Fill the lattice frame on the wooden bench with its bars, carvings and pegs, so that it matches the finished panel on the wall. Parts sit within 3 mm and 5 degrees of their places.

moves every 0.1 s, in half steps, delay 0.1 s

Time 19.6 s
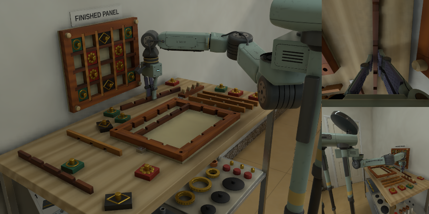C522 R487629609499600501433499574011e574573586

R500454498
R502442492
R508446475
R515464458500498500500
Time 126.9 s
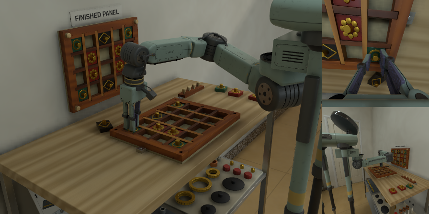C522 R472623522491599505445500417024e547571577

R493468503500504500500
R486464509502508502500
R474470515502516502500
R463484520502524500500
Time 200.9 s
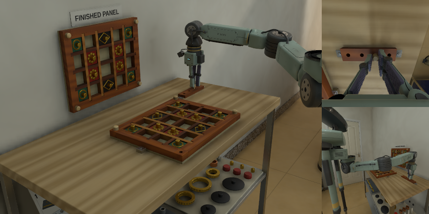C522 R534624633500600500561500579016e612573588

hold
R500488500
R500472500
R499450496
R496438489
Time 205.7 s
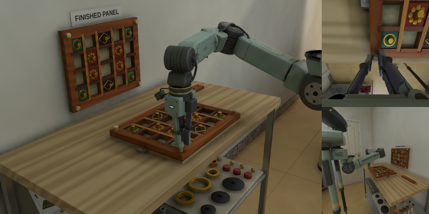C522 R511617478500600501561499579016e557559556

R500512500
R500512500
R500512500
R500512500
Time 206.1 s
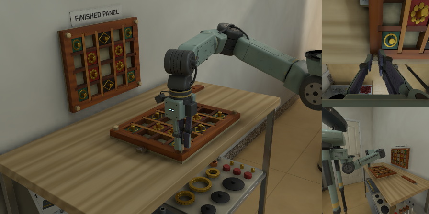C522 R511620478500600501561499579016e556559556

R500512500
R500512500
hold
hold
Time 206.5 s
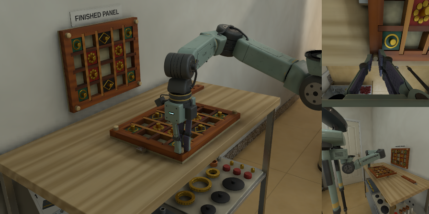C522 R511622478500600501561499579016e556561556

hold
R500500500500500500510
hold
hold
hold
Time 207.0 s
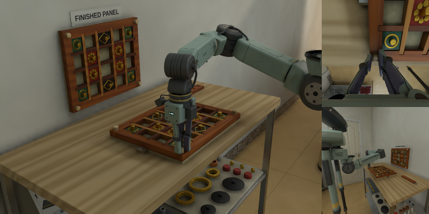C522 R511622478500600501561499579019e556561556

hold
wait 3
R500492500
R500480500
R497460497
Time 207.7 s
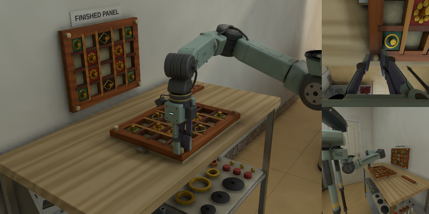C522 R511622478500600501561499579026e556560556

R494444490500500500540
R484430478500500500540
R475428466500500500540
R461426453500500500540
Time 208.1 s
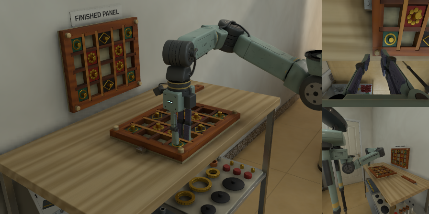C522 R510611476500600501561500579032e556556553

R455426443500500500540
R455430443500500500540
R463442453500500500540
R474458468500500500540
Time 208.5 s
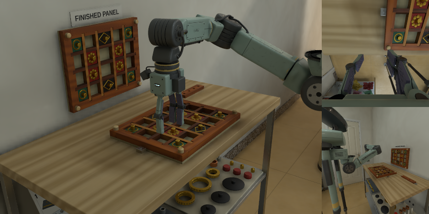C522 R501596466501600501561499579066e550549540

R484476480500500502540
R492492490500500502536
hold
hold
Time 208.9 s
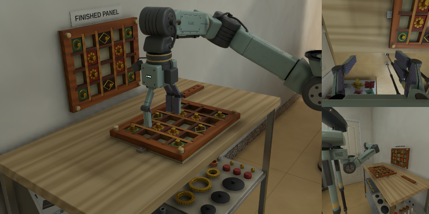C522 R497590461500600501561499579102e548547533

hold
hold
hold
hold
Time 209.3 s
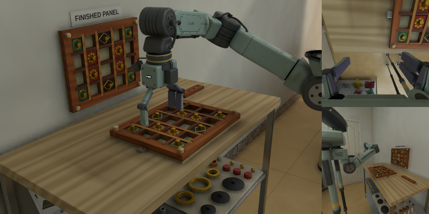C522 R497590461500600501561499579120e548547533

hold
hold
hold
hold
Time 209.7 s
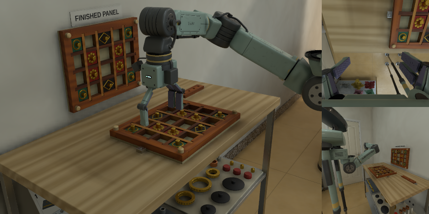C522 R497590461500600501561499579120e548547533

hold
hold
hold
hold
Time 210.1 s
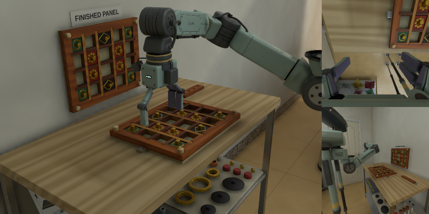C522 R497590461500600501561499579120e548547533

done
